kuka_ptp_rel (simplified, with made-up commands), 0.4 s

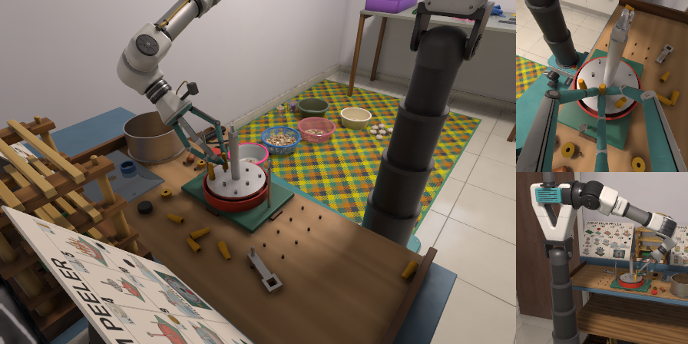R joints 35 60 -55 78 111 -79 9, 424 -340 102, -22 65 -73, 96 -1 -30, 7, tips 0 -11 198, 11 7 199, -5 2 198. Torso joints 540. Base. Camera 866 172 567, -60 -53 -60, -65 76 -2

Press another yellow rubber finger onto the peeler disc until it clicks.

PTP_REL {A1 -0.12, A2 -0.74, A3 -0.06, A4 -1.10, A5 -0.32, A6 0.05, A7 -0.60}
GRIP(0.0)
